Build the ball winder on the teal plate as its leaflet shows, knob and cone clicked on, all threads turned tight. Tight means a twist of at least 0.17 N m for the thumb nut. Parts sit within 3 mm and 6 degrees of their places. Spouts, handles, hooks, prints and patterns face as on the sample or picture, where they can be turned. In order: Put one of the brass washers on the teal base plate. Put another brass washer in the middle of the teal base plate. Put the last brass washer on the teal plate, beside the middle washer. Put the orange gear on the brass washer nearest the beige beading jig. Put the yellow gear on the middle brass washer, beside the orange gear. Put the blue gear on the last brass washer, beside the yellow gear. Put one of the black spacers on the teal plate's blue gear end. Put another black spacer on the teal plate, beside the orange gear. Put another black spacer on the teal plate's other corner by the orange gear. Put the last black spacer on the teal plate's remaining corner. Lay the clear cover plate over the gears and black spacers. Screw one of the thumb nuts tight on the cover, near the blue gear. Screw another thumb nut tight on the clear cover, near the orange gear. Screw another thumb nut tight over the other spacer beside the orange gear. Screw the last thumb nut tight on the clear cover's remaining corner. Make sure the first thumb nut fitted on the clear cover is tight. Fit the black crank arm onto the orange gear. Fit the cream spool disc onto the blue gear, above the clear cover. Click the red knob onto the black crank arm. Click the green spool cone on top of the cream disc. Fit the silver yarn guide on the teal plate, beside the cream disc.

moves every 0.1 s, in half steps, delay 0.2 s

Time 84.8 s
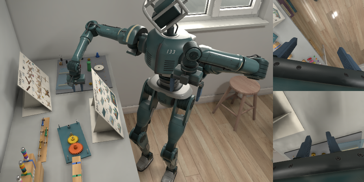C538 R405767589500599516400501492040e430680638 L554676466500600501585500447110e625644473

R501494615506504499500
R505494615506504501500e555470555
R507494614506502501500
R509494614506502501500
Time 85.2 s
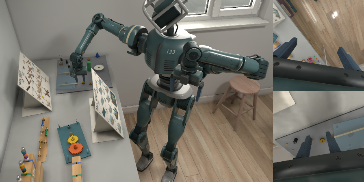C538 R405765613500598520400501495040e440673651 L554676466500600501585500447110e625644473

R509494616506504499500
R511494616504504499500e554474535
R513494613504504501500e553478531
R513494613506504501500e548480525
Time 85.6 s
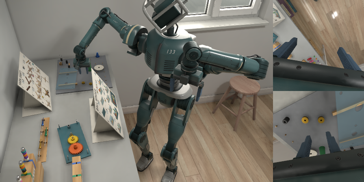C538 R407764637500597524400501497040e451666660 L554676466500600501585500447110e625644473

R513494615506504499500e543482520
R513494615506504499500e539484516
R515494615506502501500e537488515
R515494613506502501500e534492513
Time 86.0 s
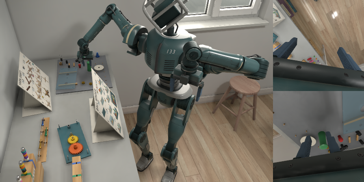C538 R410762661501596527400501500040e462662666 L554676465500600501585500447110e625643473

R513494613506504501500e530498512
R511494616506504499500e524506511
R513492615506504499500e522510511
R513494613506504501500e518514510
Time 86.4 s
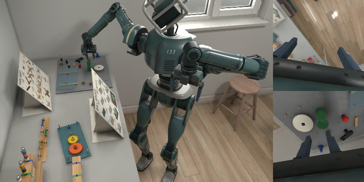C538 R414761685501595532400500502040e469660669 L554676466500600501585500447110e625644473

R515496613506504501500e511520508
R515502613506502499500e507534509
R512512611506502499500
R511526601506502501500
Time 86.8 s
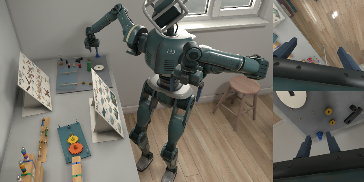C538 R417759709502594535400500505040e473663671 L554676466500600501585500447110e625643473

R508538584504502501500
R506544552504502499500
R502542524
R499526504
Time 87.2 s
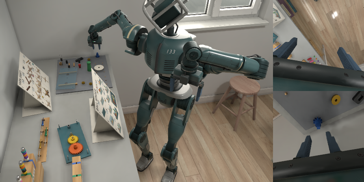C538 R420765729503593538400500507040e472674672 L554676466500600501585500447110e625643473

hold
R500500498
hold
R498504500
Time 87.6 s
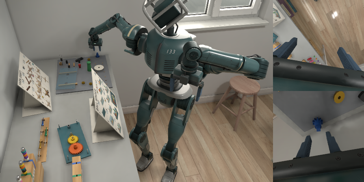C538 R421770730503592539400501507040e470680671 L554676466500600501585500447110e625643473

R496516501
R496530501e501536496
R496540501500498502500e506548497
R498542500e505550495
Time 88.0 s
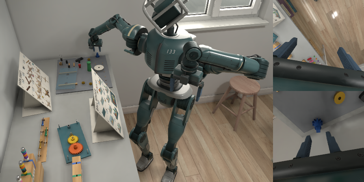C538 R420772730503592539400501506040e469681671 L554676466500600501585500447110e625643473

R498538500e501550494
R500530500e503542493
R500518500
hold
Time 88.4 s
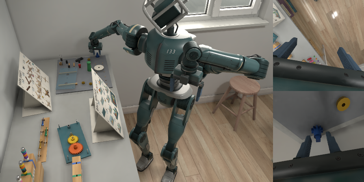C538 R420781730503592539400500506040e470692670 L554676466500600501585500447110e625643473

hold
R500498500500500500460
hold
hold
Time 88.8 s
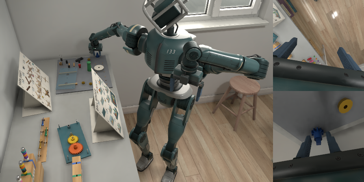C538 R420782730503592539400500506040e470695669 L554676466500600501585500447110e625643473

hold
hold
hold
hold
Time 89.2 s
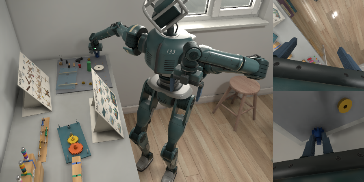C538 R420782730503592539400500506019e470694669 L554676466500600501585500447110e625643473

hold
R500472500502508500500e509488507
R502440498502516500500e516466514
R502414486500524500500e518438515
R501406467500530500500e516426514
R499416441500532500500e510422511
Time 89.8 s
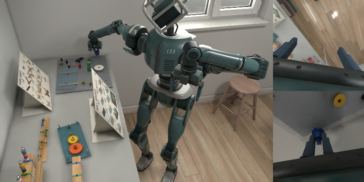C538 R420774730505592539401500513019e472691671 L554676466500600501585500447110e625643473

R498436417500534500500e505430503 Le500502500
R499462399498534500500
R498484391498534500500
R497498387498532500500
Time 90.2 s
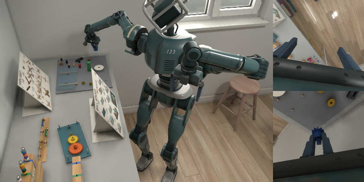C538 R419758716513592537407499536019e474676673 L554676466500600501585500447110e625643473

R495504385500532498500e481496493
R495504385500534498500
R495506387498534500500
R497504387498534500500
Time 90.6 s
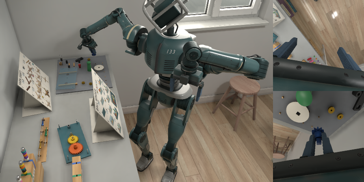C538 R418757693521592533417499556019e472670672 L554676466500600501585500447110e625643473

R497504387500534500500e470510488
R495504385500534500500
R495506385500532500500
R497504387500532500500
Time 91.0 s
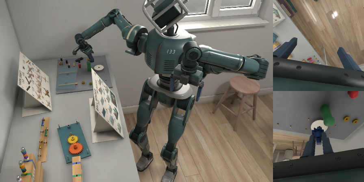C538 R417758669528592527433498575019e466671669 L554676466500600501585500447110e625643473

R497504387498534500500e458516478
R495504387498534500500e458522476
R495504385500534500500e455520472
R495504385500532500500
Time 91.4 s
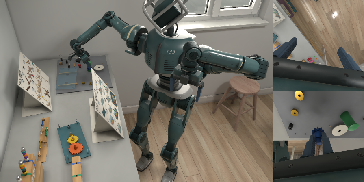C538 R416760645533592519453499588019e457674665 L554676466500600501585500447110e625643473

R495504385500532500500
R495504387500534500500
R495504387498534500500
R495504387498534500500
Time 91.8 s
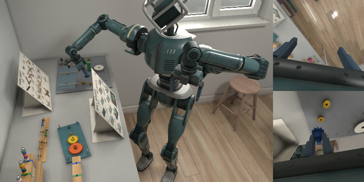C538 R414761621537592512475498597019e447677658 L554676466500600501585500447110e625643473

R493504386500534500500
R493504386500534500500
R495504385500532500500
R495504385498532502500
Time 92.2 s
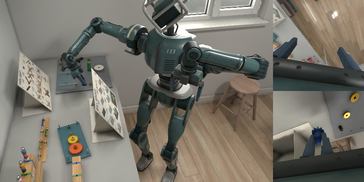C538 R413762598538592502499498600019e437678648 L554676466500600501585500447110e625643473

R493504386498534502500
R493504388500534500500
R493504386500532500500
R493504386500532500500e468502424
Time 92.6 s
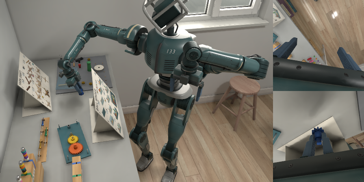C538 R411763574537593493523498597019e428680635 L554676466500600501585500447110e625643473

R493504386498532500500
R491502386498534502500
R493504388500534500500
R493504388500532500500
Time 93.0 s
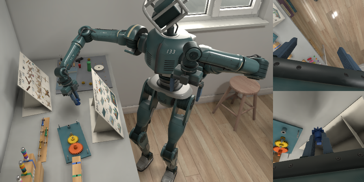C538 R409764550534593485544498590019e422681619 L554676466500600501585500447110e625643473

R491504388500532500500
R491506388500534502500
R491510388498534502500
R493520396498530502500
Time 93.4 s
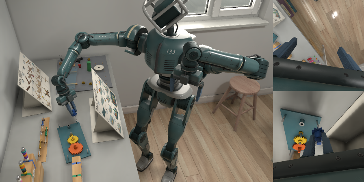C538 R407765526530593478564498576019e419683602 L554676466500600501585500447110e625643473

R495530410500528500500
R495538440500522500500
R496538470498514500500e509518462
R497524492
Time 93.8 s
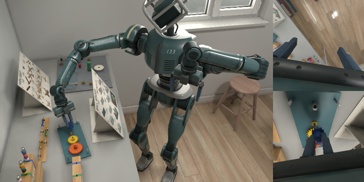C538 R406770506524593472579498561019e421687584 L554676465500600501585500447110e625643473

R500508498
hold
hold
R500502502
R502504502500498502500
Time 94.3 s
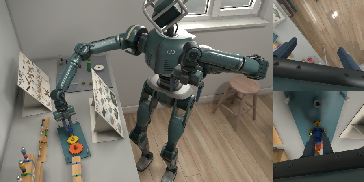C538 R406774503522593470582499558019e422689579 L554676466500600501585500447110e625643473

R502508502
R502510500500498502500
R500512500
R500512500
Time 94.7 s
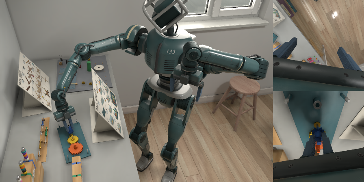C538 R406775504521593471581500558019e422689579 L554676466500600501585500447110e625643473

R500512500
R500512500
R500510500
R500510500
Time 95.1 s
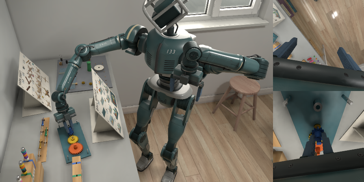C538 R406778504521593471581500559019e423691579 L554676466500600501585500447110e625643473

R500510500
R500512500
R500512500
R500512500
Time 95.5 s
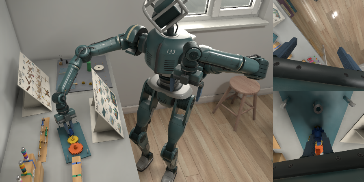C538 R406780504521593471581500559019e423692578 L554676466500600501585500447110e625643473

R500508500
hold
hold
R500500500500500500510
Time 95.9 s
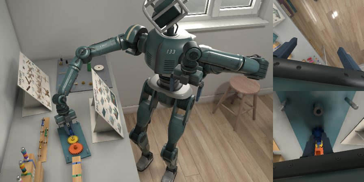C538 R406782504521593471581500559019e424693577 L554676466500600501585500447110e625643473

hold
hold
hold
R500488500
R500464500
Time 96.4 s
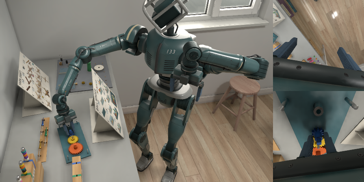C538 R406782504521593471581500559029e424693577 L554676466500600501585500447110e625643473

R500446500
R500442500
R500458500
R500480500
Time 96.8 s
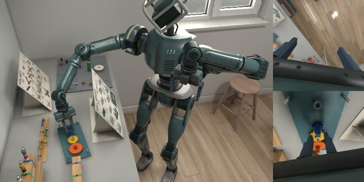C538 R406774504521593471581500559029e423690579 L554676466500600501585500447110e625643473

hold
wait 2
R500500500 B496496500
B489488499
B480479499
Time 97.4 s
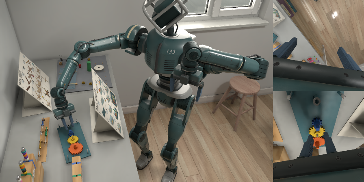C538 R406770504521593471581500559029e422687581 L554676466500600501585500447110e625643473

B474473499
B470469499
B470468499
B471470499
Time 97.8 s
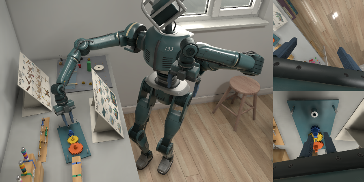C538 R404770514521593471581500559029e420687591 L552676475500600501585500447110e623644483

B476475499
B483482499
B491491500
hold
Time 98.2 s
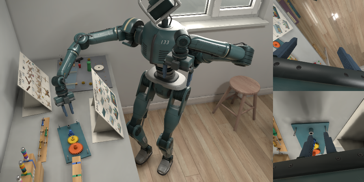C538 R400770531521593470581500558029e416687609 L548676493500600500585500447110e619643499

hold
hold
hold
hold
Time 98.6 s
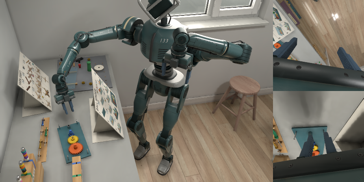C538 R400770534521593471581500558029e416687612 L547676495500600501585500447110e619643502

hold
R499498504500500500506
R494490525502502502500
R488482552505506503500
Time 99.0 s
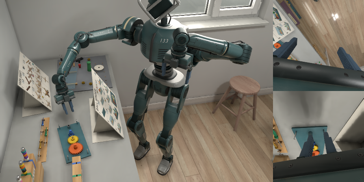C538 R400770534521593471581500558029e416687612 L547676495500600501585500447110e619643502

R480484580505510503500
R475492599505510503500
R473502611507510503500
R473504611507512503500
